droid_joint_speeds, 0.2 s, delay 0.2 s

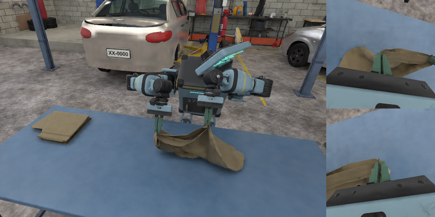R joints 142 33 -85 82 -99 87 49, 669 -195 1020, 47 0 -88, 0 -100 0, 6. L joints 150 12 -87 75 83 -90 63, 634 30 1075, 53 0 -85, 0 -100 0, 3. Torso joints 288. Base. Camera 1405 -28 1588, -84 -16 -51, -20 98 2

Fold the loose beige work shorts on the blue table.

[-0.18, -0.03, -0.05, -0.19, 0.00, -0.11, -0.14, 0.94, -0.11, -0.16, -0.05, -0.20, -0.03, 0.04, -0.05, 1.00, -0.004, 0.000, 0.000, 0.00]
